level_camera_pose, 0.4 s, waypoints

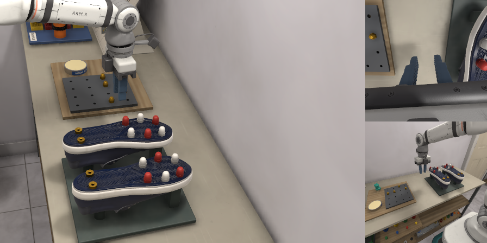R -100 722 1073, 0 100 0, 43 -1 -90, 28. Base. Camera 1663, 6 60 80, 100 -10 0
R475681518500600500543499410028 B500500500

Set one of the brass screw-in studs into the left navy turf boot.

R466702553501600500532500405028
